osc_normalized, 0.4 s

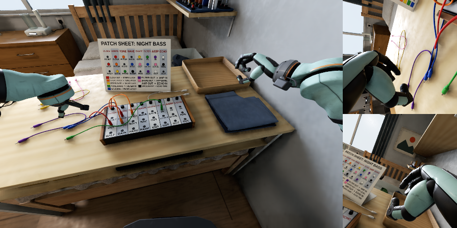R 547 -240 1096, 44 52 -73, 84 5 55, 13, tips 14 22 91, 14 57 91, 5 37 62. L 529 398 952, -16 48 -86, -95 -31 0, 13, tips 14 -22 90, 14 -57 91, 6 -37 63. Base. Head -3 38. Camera 173 -6 1318, 67 -4 -74, -5 -100 1

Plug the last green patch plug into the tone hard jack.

[-0.002, -0.002, 0.001, 0.000, 0.000, 0.000, 0.68, 0.000, 0.000, 0.000, 0.000, 0.000, 0.000, 0.000, 0.000, 0.000, -0.001, -0.002, 0.002, 0.000, 0.000, 0.000, 0.68, 0.000, 0.000, 0.000, 0.000, 0.000, 0.000, 0.000, 0.000, 0.000, 0.278, -0.190, 0.242, 0.000, 0.000]
